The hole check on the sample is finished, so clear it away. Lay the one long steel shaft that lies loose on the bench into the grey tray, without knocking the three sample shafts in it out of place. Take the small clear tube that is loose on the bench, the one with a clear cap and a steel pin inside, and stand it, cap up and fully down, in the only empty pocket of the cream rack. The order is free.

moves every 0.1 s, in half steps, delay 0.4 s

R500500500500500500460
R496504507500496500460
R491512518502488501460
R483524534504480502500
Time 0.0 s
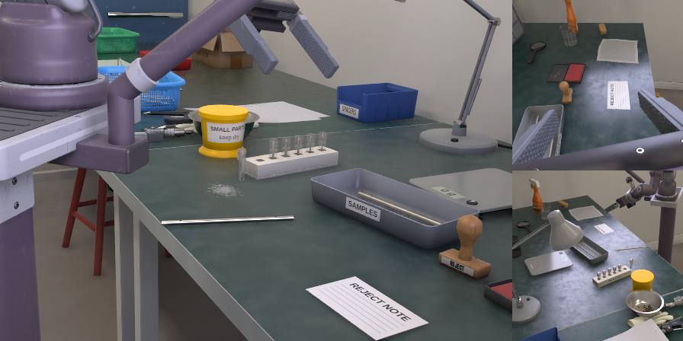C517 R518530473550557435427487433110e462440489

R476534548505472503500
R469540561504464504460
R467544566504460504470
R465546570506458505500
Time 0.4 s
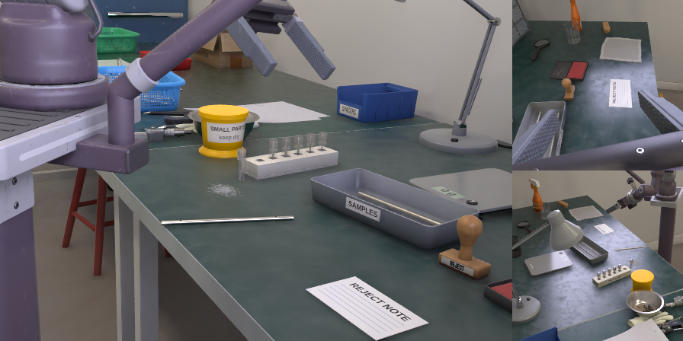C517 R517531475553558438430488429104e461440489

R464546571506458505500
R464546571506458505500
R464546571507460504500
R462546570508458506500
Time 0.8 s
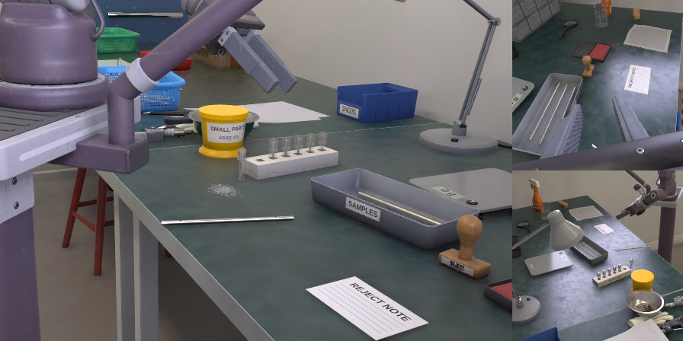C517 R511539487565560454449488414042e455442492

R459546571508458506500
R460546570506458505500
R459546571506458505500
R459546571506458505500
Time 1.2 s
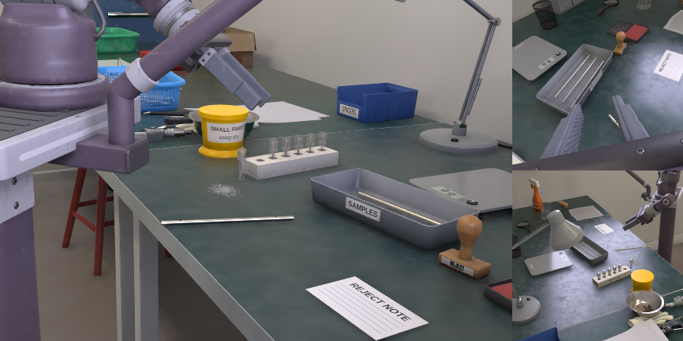C517 R504548501573564475475491404042e448446496

R459546571506458505500
R461542568506460505500
R465538561506464505500
R473528549505472503500
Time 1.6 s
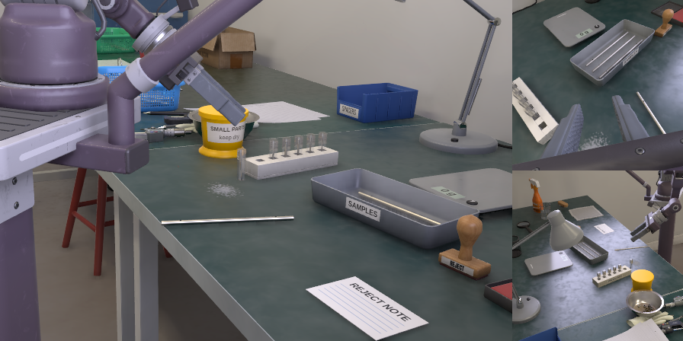C517 R496557515575567499504494400042e443451500

R481518533505480503500
R490510520
R495504509502494501500
R500502504
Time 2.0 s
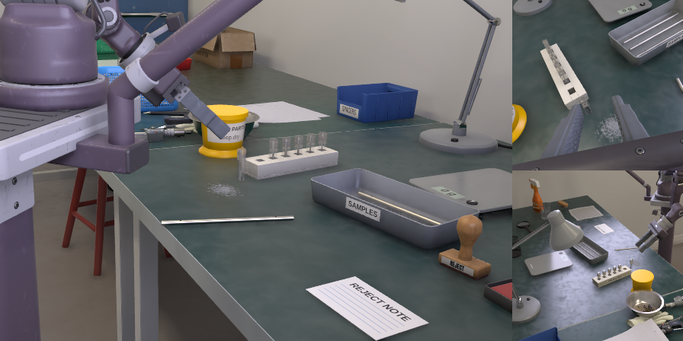C517 R489566527570568520529498404042e442457504

hold
hold
hold
R511508505500500500487
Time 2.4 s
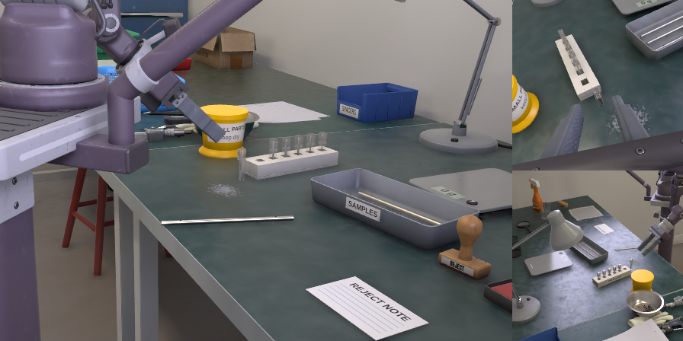C517 R487568531568568526536500407042e443459506

R522516509500498500500
R534526513500496500500
R538530514500494500500
R541532516500492500500
R539530515
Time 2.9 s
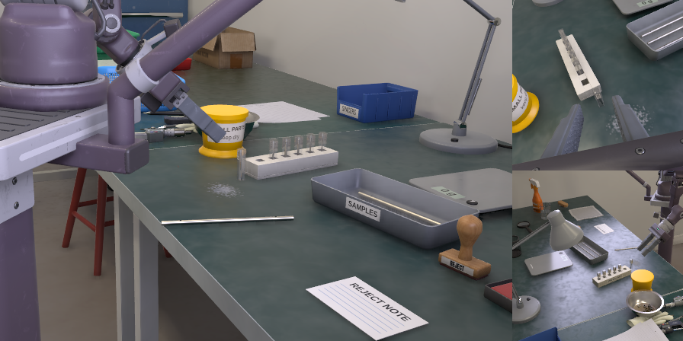C517 R487568531568568526536500407042e444459506

R532524512499496502500
R522516509499496502500
R512508504
hold
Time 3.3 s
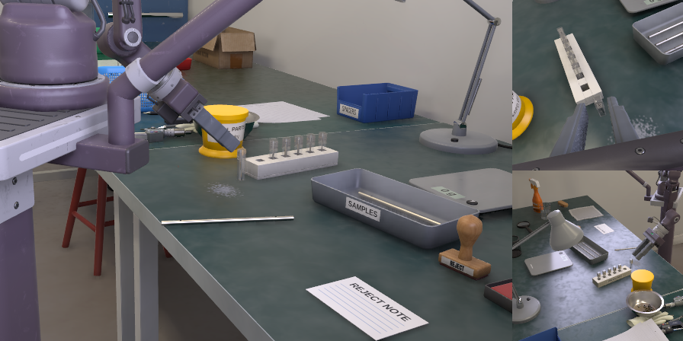C517 R494574534567568528539500408029e451465509

R500500500
R500500500502500501481
hold
hold
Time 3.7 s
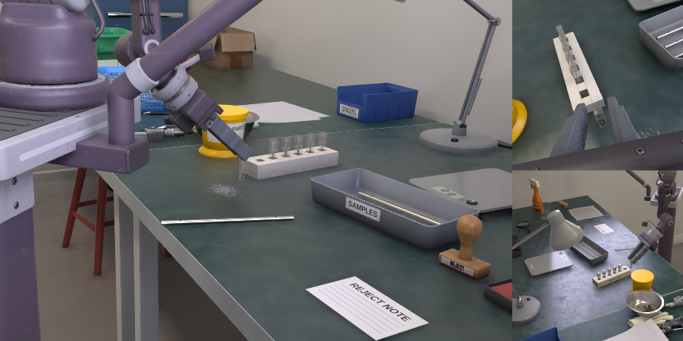C517 R499577536566569530541499409029e456468509

hold
hold
hold
R500500500500500500497
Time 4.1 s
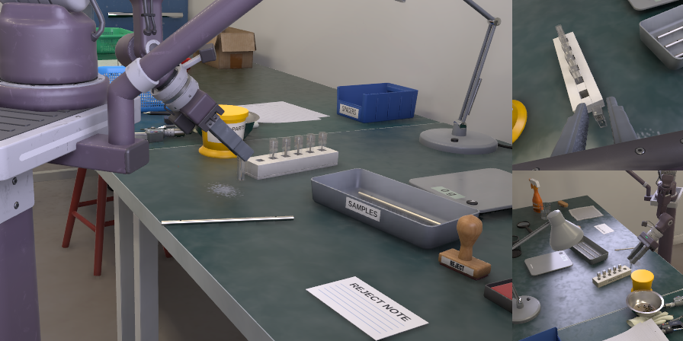C517 R499577535566569530541500409016e457468509

R500500500500500500505
hold
hold
R500482500
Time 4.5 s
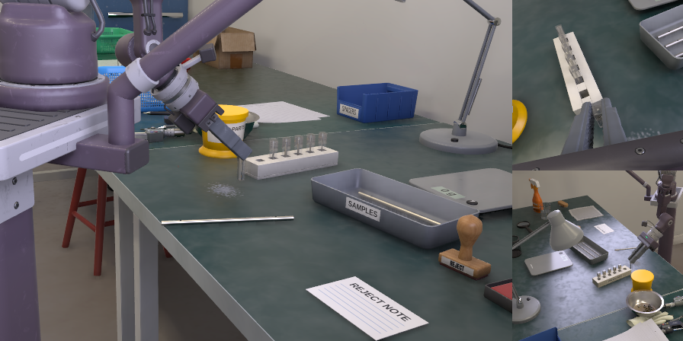C517 R499577535566569530541500409013e457468509

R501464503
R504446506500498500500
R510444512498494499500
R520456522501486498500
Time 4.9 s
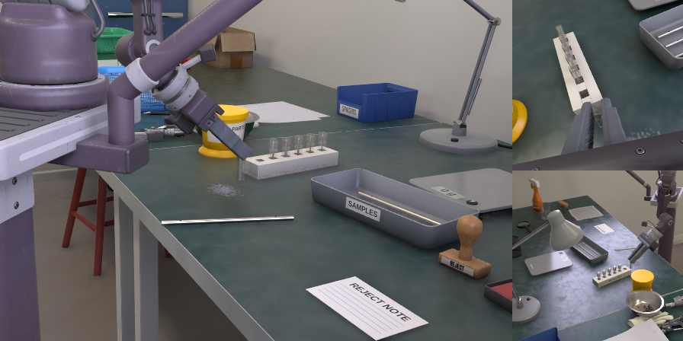C517 R499577535566569530541500409013e457468509

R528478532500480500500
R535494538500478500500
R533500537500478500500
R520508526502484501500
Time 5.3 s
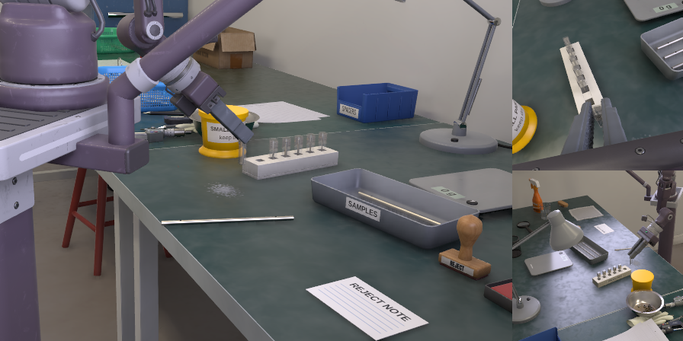C517 R500569537565569531543500410013e457460505

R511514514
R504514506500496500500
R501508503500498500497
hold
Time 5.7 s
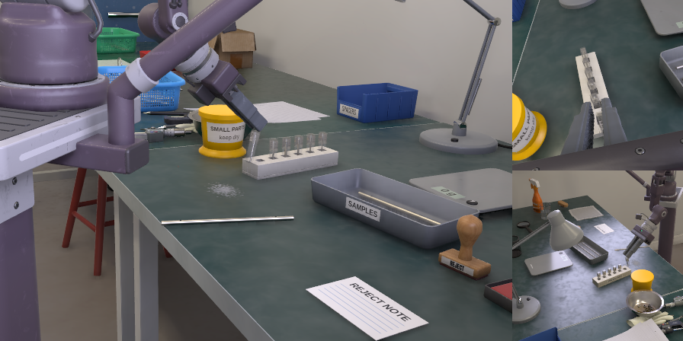C517 R506566543561569539555500416013e465458503

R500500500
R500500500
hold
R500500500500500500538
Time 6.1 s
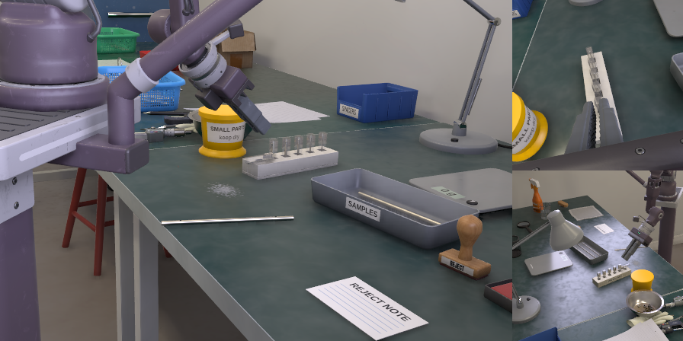C517 R507568545559569542558500419008e468461503

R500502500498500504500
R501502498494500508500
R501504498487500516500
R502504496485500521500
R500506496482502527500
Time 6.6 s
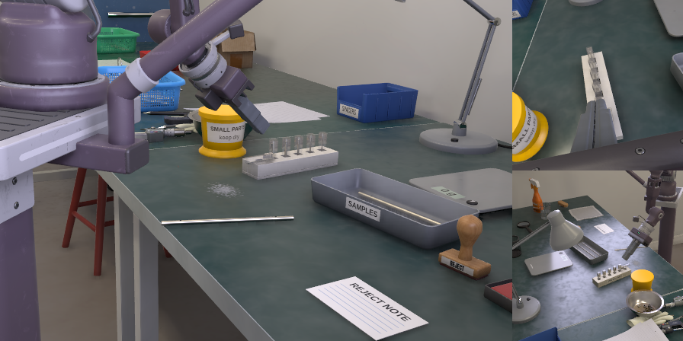C517 R507568545559569542558500419000e468461503

R500506496478502529500e519480480
R500508496477500533500e508488488
R500506496478500534500
R498506495479500532500
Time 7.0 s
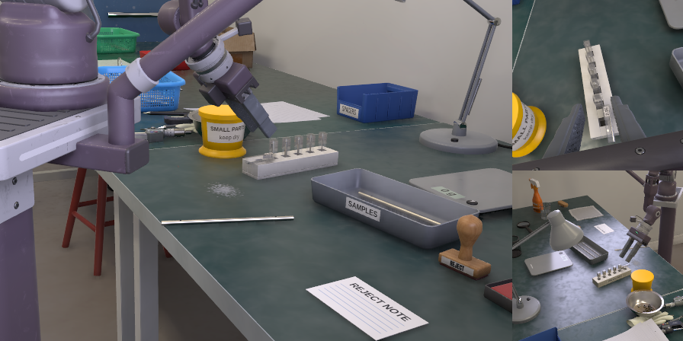C517 R508569545552577537558500419038e470458501

R497504496479500532500
R497504496478500531500
R498502495477502533500
R496504494477500533500
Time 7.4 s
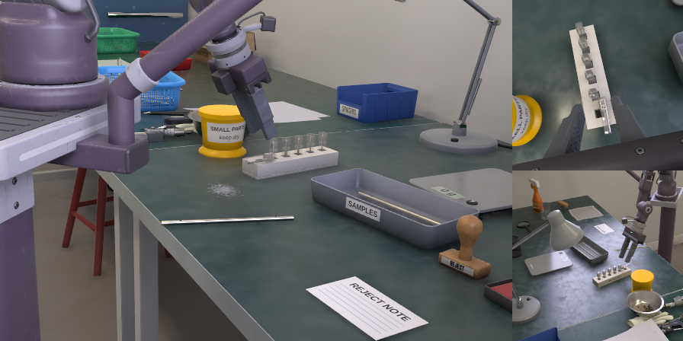C517 R508570544535590525557500418038e472455498

R497504492478500531500
R497504492478500529500
R496502494480502526500
R498500495486502520500
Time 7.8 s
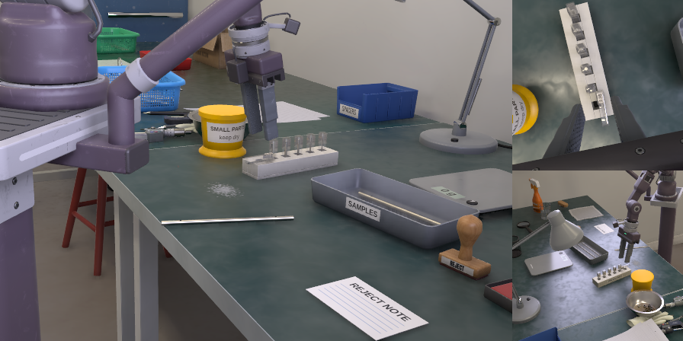C517 R508571543515598511557501418038e467461503

R497500496491500513500
R498500499495500509500
hold
hold
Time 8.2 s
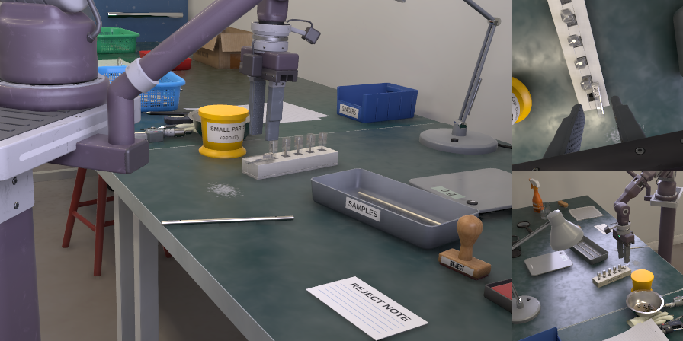C517 R507571542495600497557500418038e473471506

hold
R502516501501502498489
R505532503502504496487
R507544504503506495500
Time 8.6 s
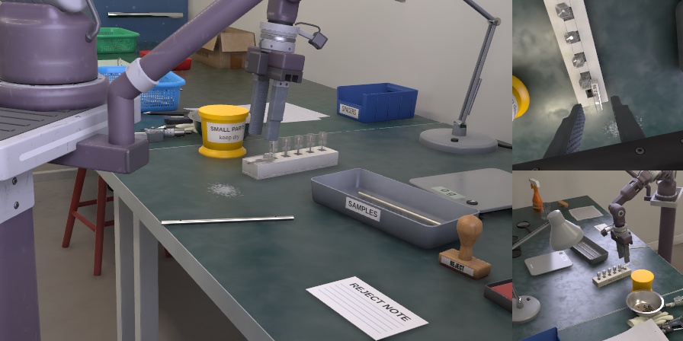C517 R507571542489599492557500418038e477475507

R507544504504506496500
R505538503
R504528502
R501514503
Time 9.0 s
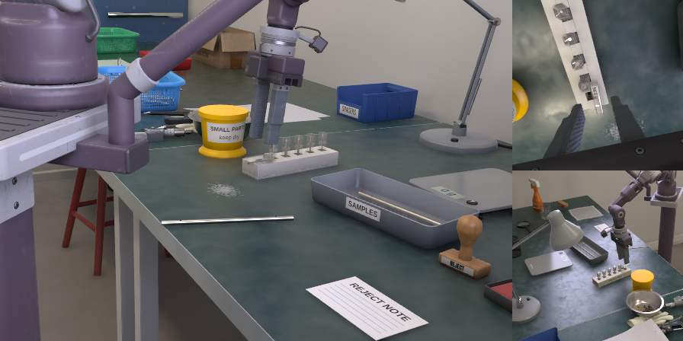C517 R508574542489599493555500417038e477477507

hold
hold
R500500500500500500485
hold
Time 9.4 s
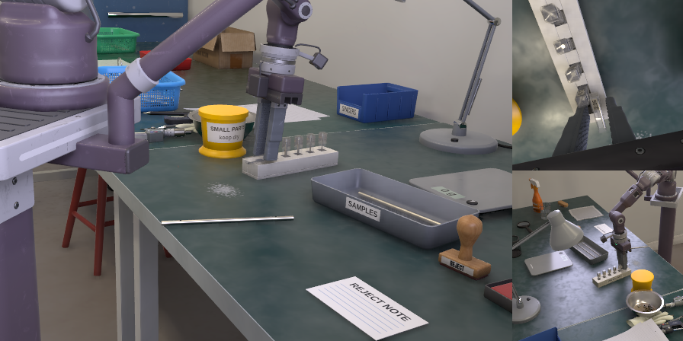C517 R509581542491599495553500415025e477481508

hold
hold
hold
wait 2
R500500500500500500497
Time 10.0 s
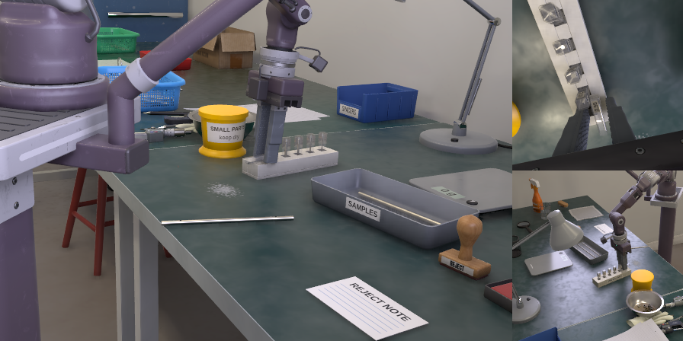C517 R509582543491599495553500415022e477482508

R500500500500500500506
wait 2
R496486498503500495505
R493474496508500488500
R491472495513500479500
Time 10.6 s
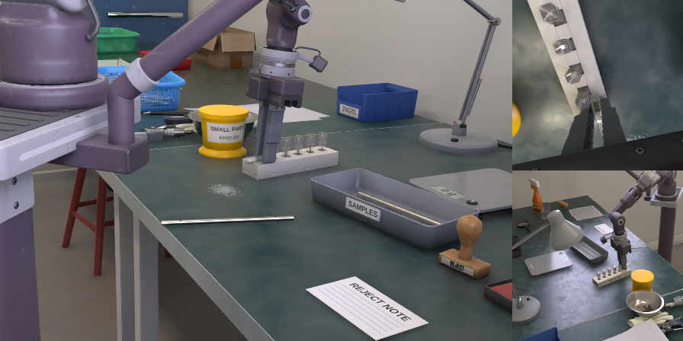C517 R509582543491599495553500415013e477482508

R495480497515498474500
R496486500520498470500
R497488501522498466500
R497488501523500464500
R500488500523500464500
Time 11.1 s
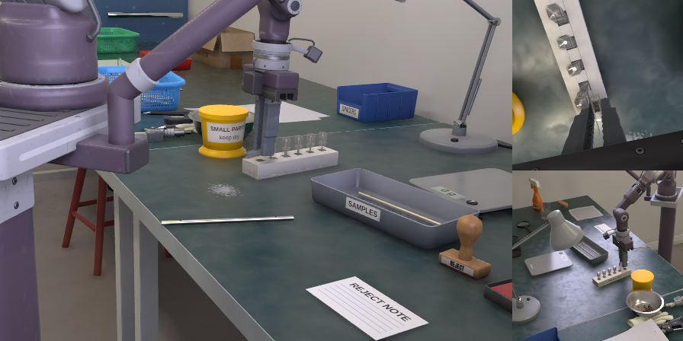C517 R507578542500600501553501415012e471470507

R503486499523500464500
R504484502523498464500e558486469
R502484505522498469500
R501488507522498471500
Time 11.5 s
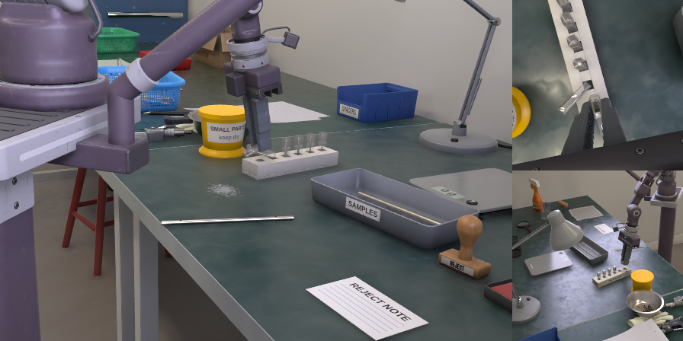C517 R507576542519597514554501416012e468462504

R502490505522500471500
R503490504521500468500
R503490504521498468500
R502490505522498466500
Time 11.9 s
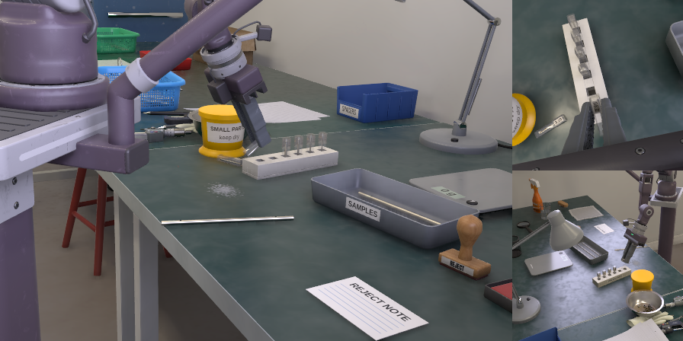C517 R507573542541587528555501417012e477458498

R502492505524498465500
R502492505525500463500
R503494504523500464500
R503496504522500466500
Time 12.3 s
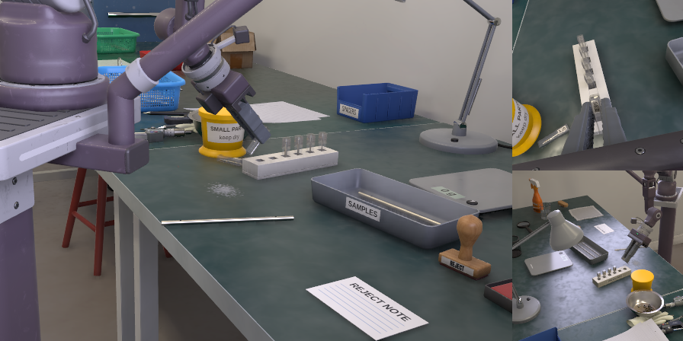C517 R507571543557572539556501417012e477462501

R503496504522498466500
R500500504523498464500
R501502503522500466500
R499504502519500471500
